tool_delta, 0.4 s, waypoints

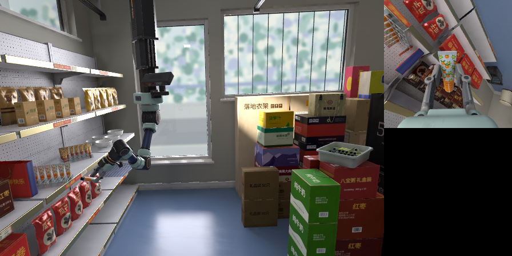R -562 475 1139, -70 71 -2, 58 56 -59, 32. Base. Camera 1517, -1 19 98, 100 4 0

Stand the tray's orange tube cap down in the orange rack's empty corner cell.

R509419551534521453468
